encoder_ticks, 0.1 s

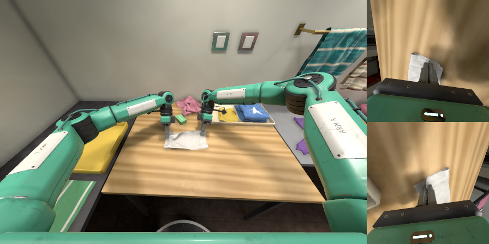R joints 99 19 -125 72 -43 78 128, 607 -106 805, -47 16 -87, -88 -2 47, 2. L joints 77 21 -84 75 101 -103 147, 584 90 807, -47 -2 -88, 88 2 -47, 2. Torso joints 538. Base. Head 0 43. Camera 139 0 1334, 73 0 -69, 0 -100 0
3178,2263,626,2863,1562,2940,3499,2,2923,2292,1088,2903,3197,875,3720,2,538,0,0,2048,2049,2538

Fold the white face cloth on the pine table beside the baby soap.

3178,2263,626,2863,1563,2941,3499,17,2923,2292,1088,2902,3198,874,3720,12,538,0,0,2048,2049,2538
